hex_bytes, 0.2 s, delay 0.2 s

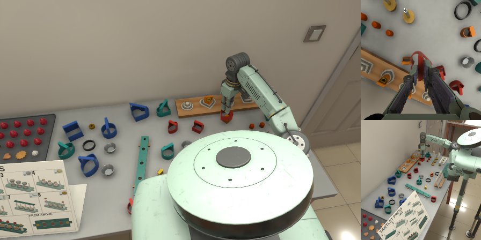R 225 804 768, -1 100 0, -75 -1 -66, 12. Base. Camera 969, 1 76 65, 100 -1 0

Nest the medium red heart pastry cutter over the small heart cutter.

6EB75E7FD7F080862EEAF800800800
